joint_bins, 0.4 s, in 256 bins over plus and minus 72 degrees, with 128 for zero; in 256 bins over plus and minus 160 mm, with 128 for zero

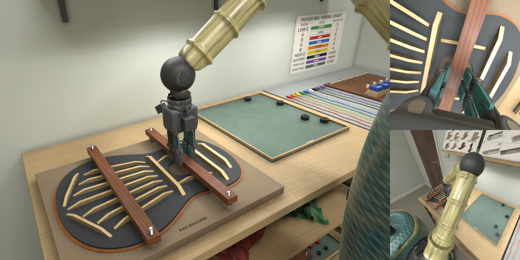R joints 135 6 47 110 -47 -51 79, 614 103 70, -1 0 -100, -16 -99 1, 28. Torso joints 492. Base. Camera 63 554 501, 66 -60 -45, -68 -73 -2

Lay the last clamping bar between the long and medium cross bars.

128 128 128 128 128 129 128 1 127 128 128 128
